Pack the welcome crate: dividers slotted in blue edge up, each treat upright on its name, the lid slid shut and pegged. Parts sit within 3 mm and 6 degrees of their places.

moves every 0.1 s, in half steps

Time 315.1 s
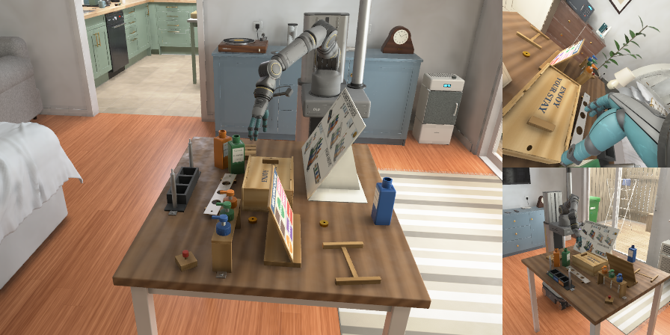C526 R503629573501600500452500412073t513496605i517582606m503582606e569561653

R435500547500570502500
R437500544500570502500
R437502544500570502500
R437512544500570502500
R441522543500568500500
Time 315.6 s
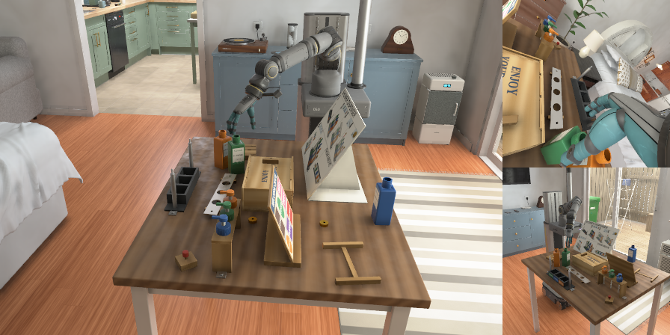C526 R489629582500600500416500445074t513496605i518582605m503583606e574566648

R453538534500556500500
R469548524500538500500
R485540514500522502500
R496524507
hold
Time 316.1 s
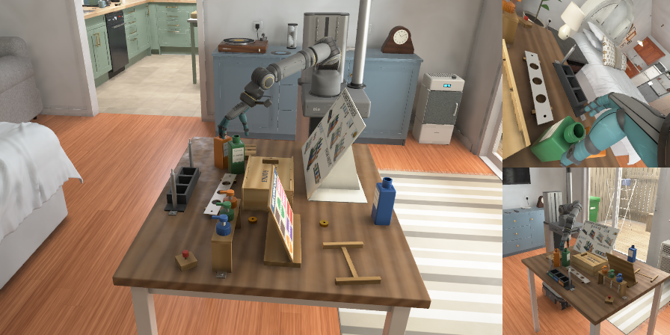C526 R483636586500600500406500466074t513496605i518582605m503583606e572574646

R505504503500500500500
hold
hold
hold
R509514502
R513528503
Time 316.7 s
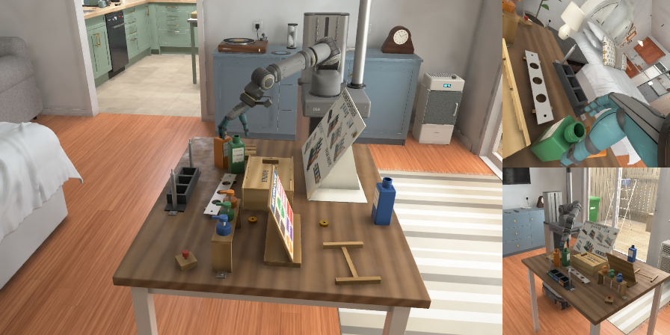C526 R483636586500600500406500465074t513496605i518582605m503583606e572574645

R515540502
R513544503
R509542502
R507540502
R504528501
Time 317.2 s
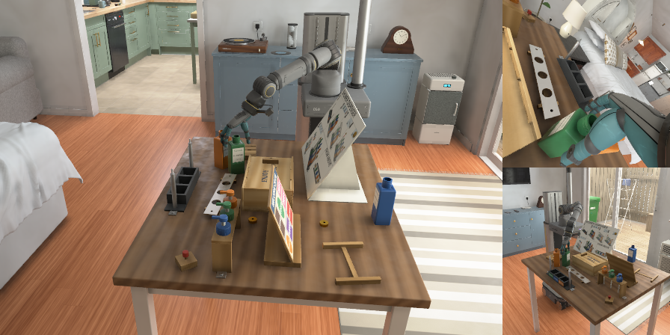C526 R485644586500600500406500465074t513496605i518582605m503583606e573577645

hold
hold
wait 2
Rt500504499i500495500m500496499
hold
Rt500503500i500495500m500495500
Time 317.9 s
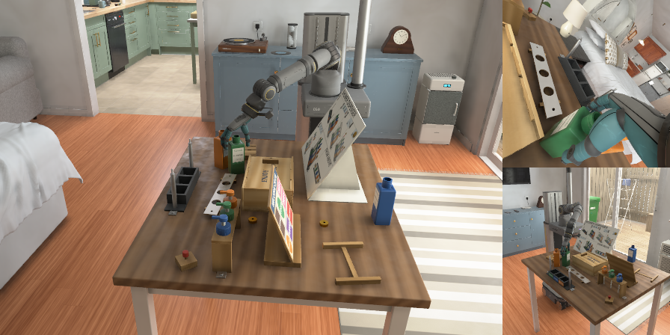C526 R485646586500600500406500465067t513499605i517578605m503580605e573578644

Rt500505500i500495500m500495500
Rt500506500i500495500m500495500
Rt500504500i500495500m500495500
Rt500504500i500495500m500495500
Rt500505500i500495500m500495500
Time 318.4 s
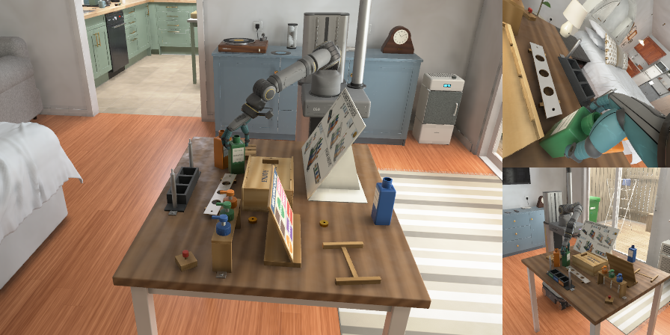C526 R485646586500600500406500465055t513505605i517571605m503572605e573578644

Ri500495500m500495500
Rt500504500i500498500m500495500
Rt500499500i501500500m500498500
Rt500506500i500496500
Rt500513499i500492499m500497499
Rt501519498i499489499m500496499
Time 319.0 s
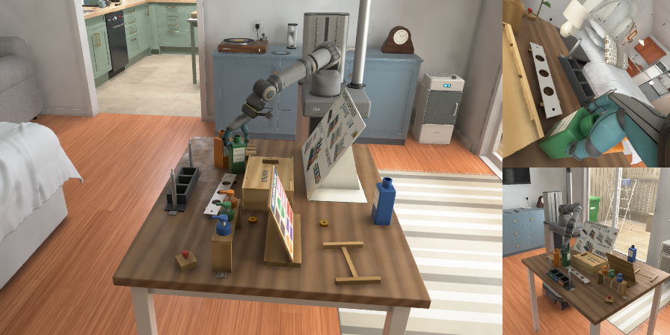C526 R485646586500600500406500465048t513508605i518568605m503569605e573578644

Rt501517498m500495499
Rt501518498i500488499m500494499
hold
hold
hold
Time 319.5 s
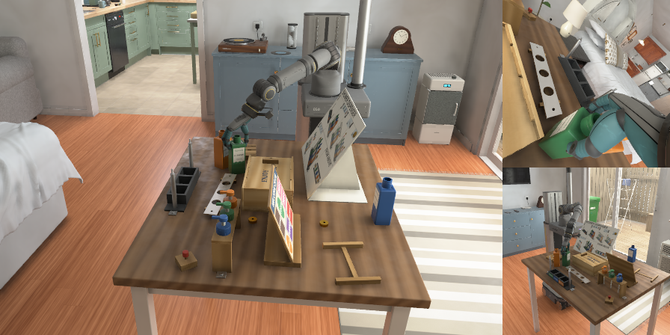C526 R485646586500600500406500465047t513509604i518568605m503568605e573578644

hold
hold
hold
Rt502517498i499491499
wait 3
Rt500517498m501494499
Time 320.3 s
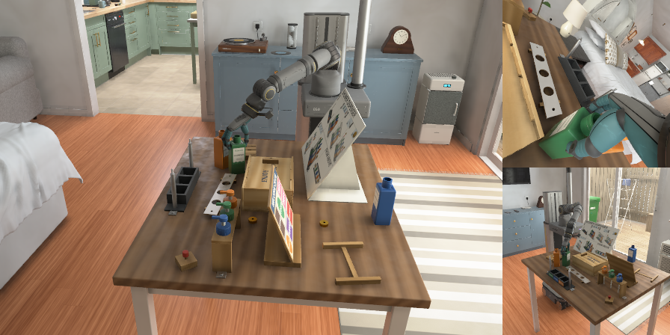C526 R485646586500600500406500465047t513509605i517568605m503568605e573578644

hold
hold
hold
hold
R505494505
R508488508
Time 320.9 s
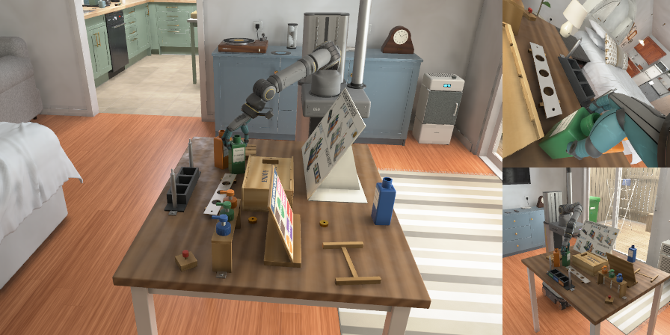C526 R485646586500600500406500465047t513509604i517568605m504568605e573578644

R520486514
R531492519
R543496523500502502500
R547500525e523484503
R550500527e524482504
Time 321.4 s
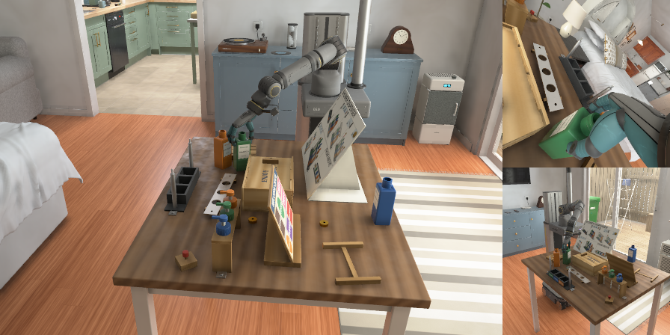C526 R490644590500600500406500466047t513509604i517568605m504568605e579573645

R552502528500500500500e520480505
R550502527
R549502525
R543502523
R535502518
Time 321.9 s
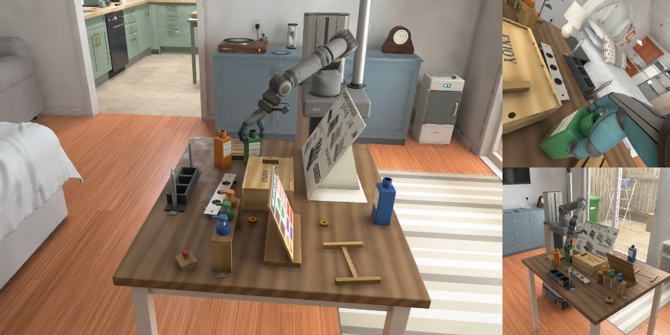C526 R500644595500600500406499466047t513509604i517568605m504568605e589568647

R524502513
hold
hold
hold
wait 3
R502508500
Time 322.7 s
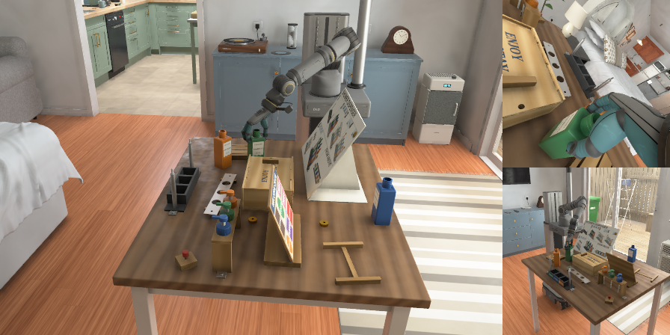C526 R502644597500600500406500466047t513509604i517568605m504568605e591566647

R502514500
R504514499
R504510501
hold
hold
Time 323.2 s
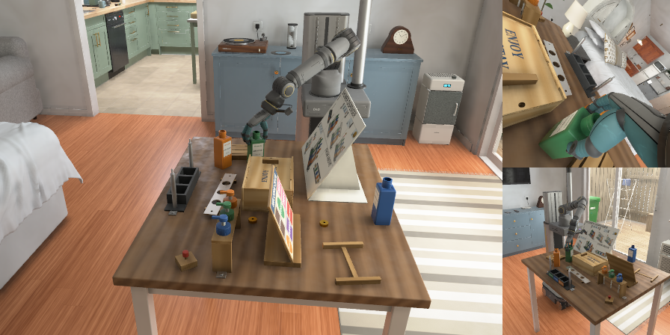C526 R502646597500600500406500466047t513509604i517568605m504568605e590567647

hold
R504502499t501513499i500493499m500495499
Rt500504500i500498500m500498500
Rt500499500i500501500m500501500
Rt500499500i500501500m500501500
Rt500498500i500502500m500502500
Rt500498500i500502500m500502500
Rt500495500i500506500m500506500
Rt500490500i500511500m500511500
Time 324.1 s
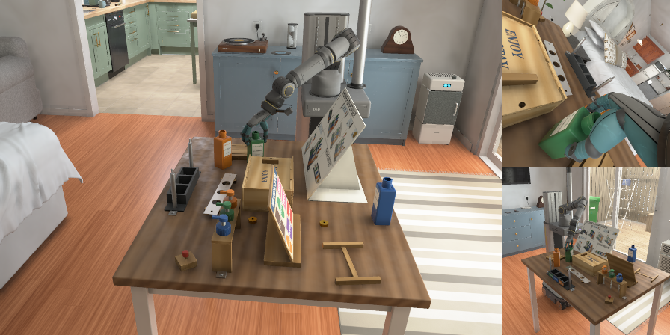C526 R502646597500600500406500466058t513503605i518574606m503574605e590567647

Ri500510500m500510500
hold
hold
Rm500501500
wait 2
R504500499
R504486499
R504468499
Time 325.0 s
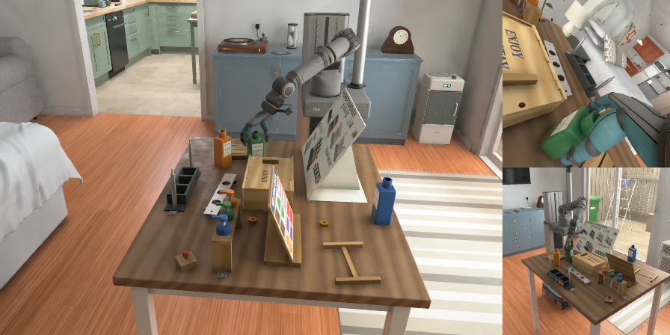C526 R502646596500600500406500466074t513496605i518582605m503582605e590567647

R504452501
R504444501
R504448501
R504456499
R504472499
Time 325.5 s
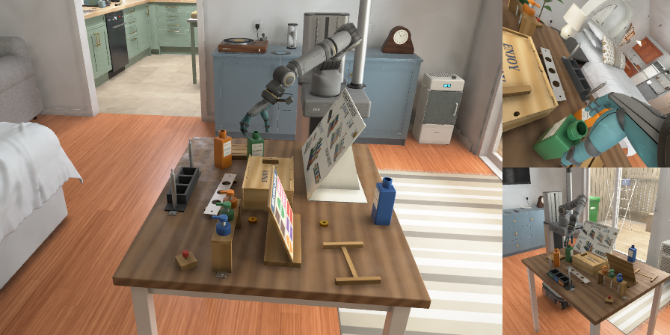C526 R502635596500600500406500466074t513496605i518582605m503582605e592562649

hold
hold
hold
R504502501
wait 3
R502492501489500507500t500506500i500495500m500494500
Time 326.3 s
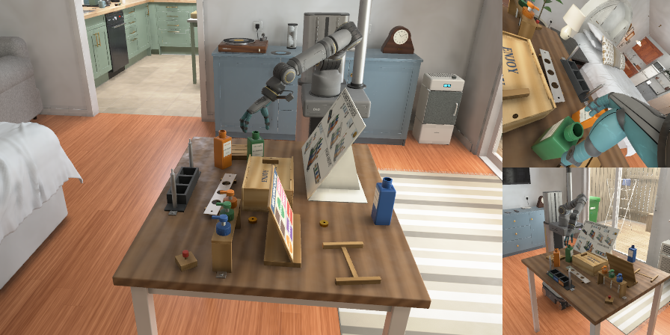C526 R502633596500600500406500466074t513496605i518582605m503582605e592562650

R501478506477500516500t500511500i500489500m500489500
R500454510463500527500t500511500i500489500m500488500
R499436515457500533500t500511500i500489500m500488500
R498426515462500528500t500511500i500490500m500490500
R497430513476500518500i500495499m500497499
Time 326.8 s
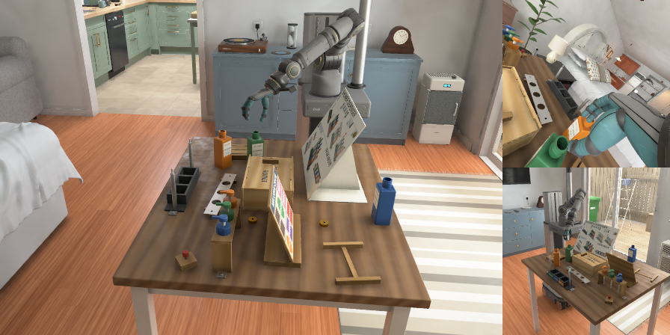C526 R500623598482595475408475469040t513513605i517565606m503565605e595551658

R500450508488500509500t500499500i500499500m500498500
Rt500502500i500498500m500498500
Rt501512498i500491499m500495500
Rt500502500i500498500m500498500
Rt500508498i500495499m500497499
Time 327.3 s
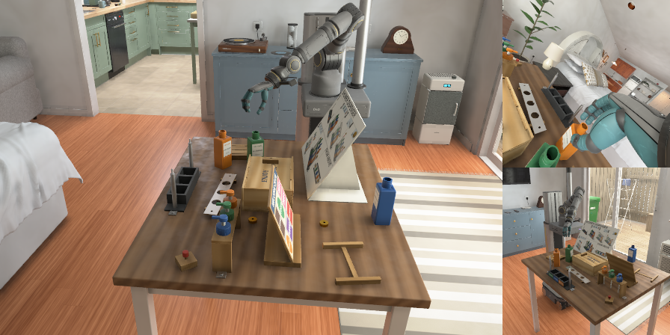C526 R500618599480594472409471470029t513519604i517560605m503562605e595547661

Rt500496500i500503500m500501500
B500498500
Ri500503501 B500494500
B499486500
B498478500
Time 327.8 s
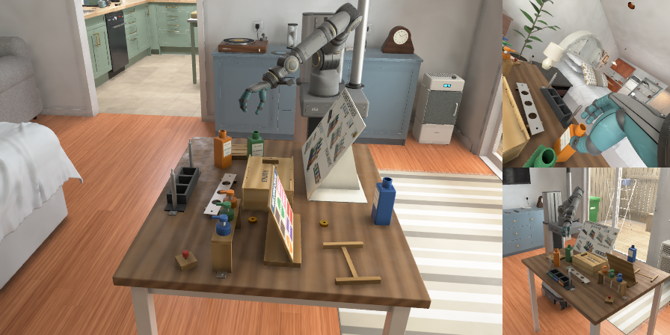C526 R496618599480594472409471470033t513516604i517563606m503562605e592547662

B498470499
B498464499
B497457499
B497451500
R504500499 B496445499
